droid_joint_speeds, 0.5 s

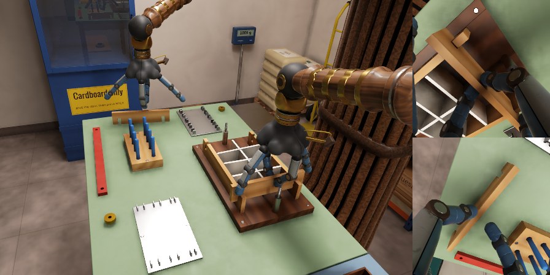R joints 61 72 -110 93 69 -72 -32, 649 -372 940, 0 0 -100, 32 95 0, 24, tips 0 -22 179, 146 0 157, 0 22 179, -146 0 157. L joints 54 74 -131 131 48 -75 6, 402 192 939, 2 4 -100, -12 99 4, 5, tips 0 12 177, 121 0 175, 0 -13 178, -116 1 177. Torso joints 543. Base. Camera 829 722 1475, -32 -78 -53, -94 35 5

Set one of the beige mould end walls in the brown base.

[0.00, 0.00, 0.00, 0.00, 0.00, 0.00, 0.00, 0.88, 0.000, 0.000, 0.000, 0.000, 0.000, 0.000, 0.000, 0.000, 0.000, 0.000, 0.000, 0.000, 0.06, 0.00, -0.02, -0.01, -0.01, 0.09, -0.05, 1.00, 0.000, 0.000, 0.000, 0.000, 0.000, 0.000, 0.000, 0.000, 0.000, 0.000, 0.000, 0.000, 0.000, 0.000, 0.000, 0.000]
